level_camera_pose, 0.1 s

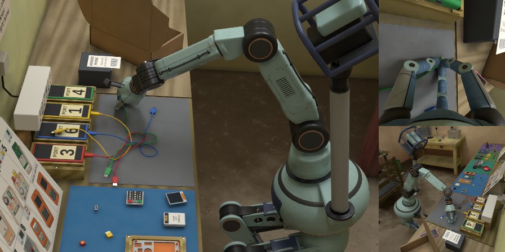R -122 1206 1692, -38 76 53, 50 -31 81, 3, tips 0 -14 146, 4 2 145, -9 6 146. Base. Camera 1227, 6 61 79, 100 -9 0
R470802673462576553550469581003t500500500i500500500m500500500 B500500500

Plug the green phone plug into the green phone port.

R471802673462576553550469581000t500502499i499501500m503497498
